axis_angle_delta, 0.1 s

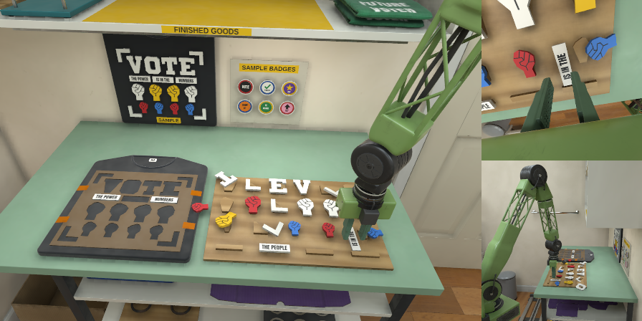R 526 -108 34, 0 0 -100, -85 -53 0, 29. Base. Camera 487 472 648, 42 -67 -61, -84 -54 2

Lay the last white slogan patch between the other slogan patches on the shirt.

position: -0.7 -0.2 -0.7; rotation: -0.30 0.95 -0.12 0.2
base: 0.0 0.0 0.0
